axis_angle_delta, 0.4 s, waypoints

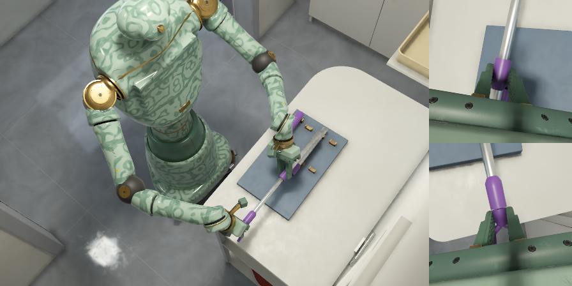R 614 -200 933, 18 37 -91, 98 4 21, 20. L 604 43 927, 41 -38 -83, -91 -5 -42, 25. Base. Camera 947 -492 2503, -35 26 -90, 74 67 -9

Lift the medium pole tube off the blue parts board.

right position: 0.0 -0.1 0.0; rotation: 0.86 -0.16 0.48 1.1; gripper: 0.0
left position: -0.3 0.1 0.1; rotation: -0.93 -0.19 -0.33 1.5; gripper: 0.0
base: 0.0 0.0 0.0
